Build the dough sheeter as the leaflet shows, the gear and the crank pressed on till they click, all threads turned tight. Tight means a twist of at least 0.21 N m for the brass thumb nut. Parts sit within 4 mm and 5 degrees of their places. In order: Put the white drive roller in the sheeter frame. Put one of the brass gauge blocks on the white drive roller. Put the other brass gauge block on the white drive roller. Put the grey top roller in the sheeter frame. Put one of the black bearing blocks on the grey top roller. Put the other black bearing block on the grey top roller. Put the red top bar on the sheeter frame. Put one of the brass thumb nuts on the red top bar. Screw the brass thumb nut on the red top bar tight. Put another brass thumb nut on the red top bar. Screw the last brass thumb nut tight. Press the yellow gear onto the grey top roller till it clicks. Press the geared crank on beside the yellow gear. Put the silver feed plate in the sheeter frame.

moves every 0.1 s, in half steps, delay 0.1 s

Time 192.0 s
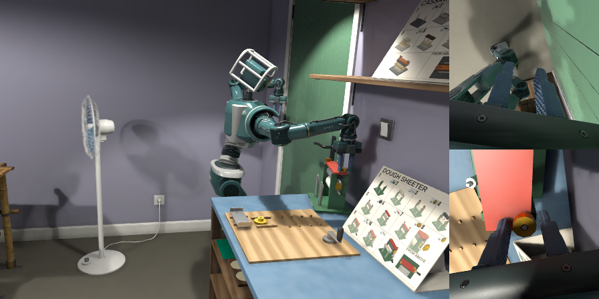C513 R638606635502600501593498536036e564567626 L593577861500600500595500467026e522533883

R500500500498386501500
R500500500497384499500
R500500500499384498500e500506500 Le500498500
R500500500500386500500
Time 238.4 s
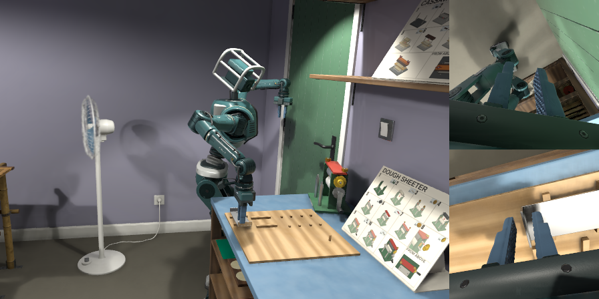C513 R525646578499600500480500598022e480558628 L598577837500600500583500444026e535533876

R500516500
hold
hold
hold
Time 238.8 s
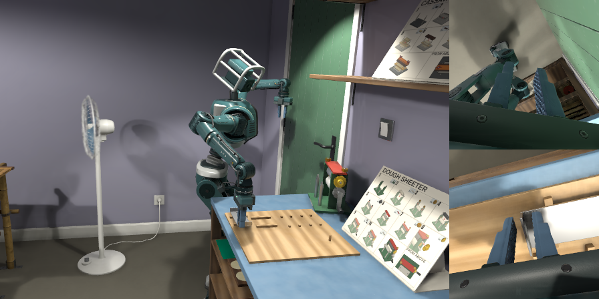C513 R525648578499600500480500598022e480559627 L598577837500600500583500444026e535533876

R500500500500500500478
hold
R500500500
hold
hold
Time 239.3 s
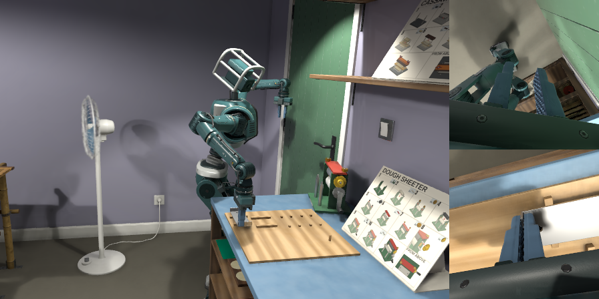C513 R525648578499600500480500598003e480559627 L598577837500600500583500444026e535533876

hold
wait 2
R500488500
R501472502
R514450510500502500500
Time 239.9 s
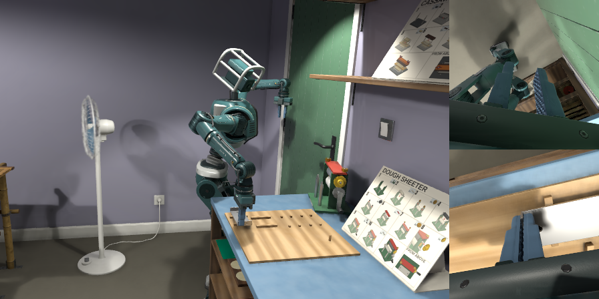C513 R525646579499600500480500598002e480558628 L598577837500600500583500444026e535533876

R531436523500504500500
R559444540500506500500
R582460557502508499500
R593470563502508499500e522504486
